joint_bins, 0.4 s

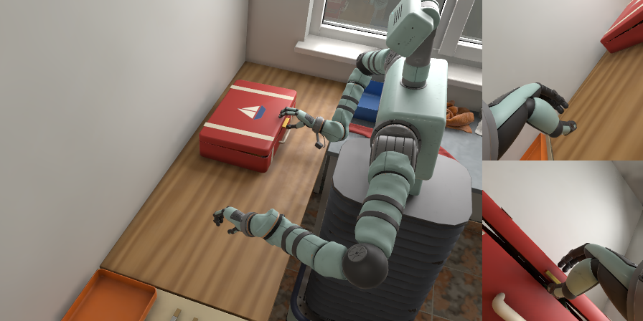R joints 32 61 -90 112 -38 -106 160, 418 -253 105, 87 -1 -49, 49 0 87, 33, tips 13 17 104, 18 63 105, 3 63 105. L joints -2 82 -23 121 10 -21 74, 431 348 143, 36 -11 -92, -88 28 -38, 25, tips 12 -20 104, 18 -59 105, 3 -58 105. Torso joints 249. Base. Camera 146 1166 1171, 22 -71 -67, -94 -33 4

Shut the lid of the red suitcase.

127 126 128 123 127 129 130 109 128 128 128 128 128 128 128 128 128 128 128 128 128 128 128 128 80 128 128 128 128 128 128 128 128 128 128 128 128 128
